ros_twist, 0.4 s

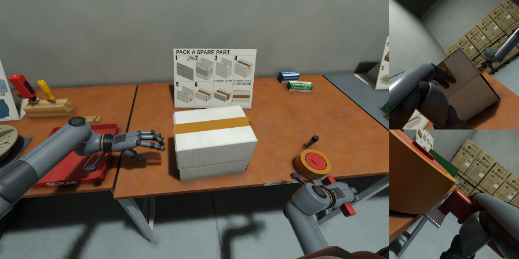R 276 -592 792, 3 -45 -89, -4 -89 45, 84, tips 16 -13 122, 28 95 125, 6 80 121, -15 72 117. L 546 37 918, -7 -67 -74, 8 73 -68, 88, tips 17 6 123, 28 -99 125, 6 -99 125, -17 -99 121. Base. Head -14 46. Camera 128 -19 1442, 68 -17 -72, -25 -97 0

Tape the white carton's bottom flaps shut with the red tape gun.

right_twist: {linear: {x: 0.001, y: 0.001, z: 0.001}, angular: {x: 0.00, y: 0.00, z: 0.00}}
right_gripper: {position: 0.094}
right_thumb: {thumb_x: 0.000, thumb_y: 0.009, thumb_z: 0.003}
right_index: {index_x: 0.001, index_y: 0.005, index_z: 0.000}
right_middle: {middle_x: 0.000, middle_y: 0.032, middle_z: 0.005}
right_ring: {ring_x: -0.004, ring_y: 0.043, ring_z: 0.006}
left_twist: {linear: {x: 0.000, y: 0.000, z: 0.000}, angular: {x: 0.00, y: 0.00, z: 0.00}}
left_gripper: {position: 0.088}
left_thumb: {thumb_x: 0.000, thumb_y: 0.000, thumb_z: 0.000}
left_index: {index_x: 0.000, index_y: 0.000, index_z: 0.000}
left_middle: {middle_x: 0.000, middle_y: 0.000, middle_z: 0.000}
left_ring: {ring_x: 0.000, ring_y: 0.000, ring_z: 0.000}
cmd_vel: {linear: {x: 0.000, y: 0.000}, angular: {z: 0.000}}
head: {pan: 0.00, tilt: 0.00}
